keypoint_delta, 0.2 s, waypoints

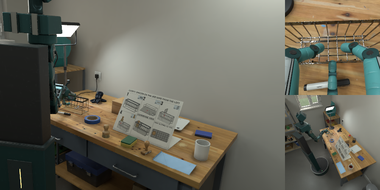R -508 606 1785, 29 71 64, 64 35 -68, 39, tips 0 -28 152, 24 14 153, -24 14 153. Base. Camera 704, 2 28 96, 100 -7 0

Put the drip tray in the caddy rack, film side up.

R490480480503502497497498503t500500500i500499500m500500500 B501500500
